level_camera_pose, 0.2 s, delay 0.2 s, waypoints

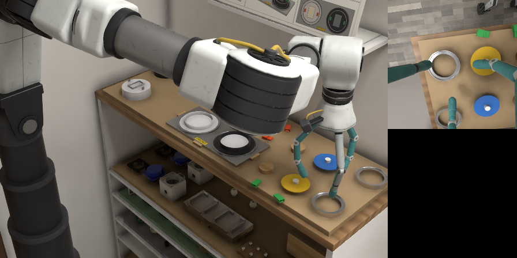R 274 746 937, 1 100 1, -8 -1 100, 81, tips 0 -47 200, 41 23 200, -40 23 200. Base. Camera 1688, -1 55 84, 100 2 0
R568687484501600501492499600081t500500500i500500500m500500500 B500500500

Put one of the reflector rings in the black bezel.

R571694480500600499492500600081m500501500
